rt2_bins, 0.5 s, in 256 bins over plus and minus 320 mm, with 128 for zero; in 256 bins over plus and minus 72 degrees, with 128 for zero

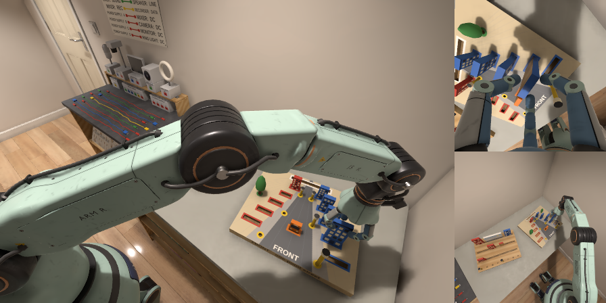R 513 -443 138, 6 3 -100, -99 -13 -6, 39, tips 0 -27 147, 24 14 147, -24 14 147. Base. Camera 98 -377 683, 57 47 -67, 62 -79 -3

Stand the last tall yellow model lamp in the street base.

0 127 164 152 128 128 140 186 128 128 128 128 128 128 128 128 128 128 128 128
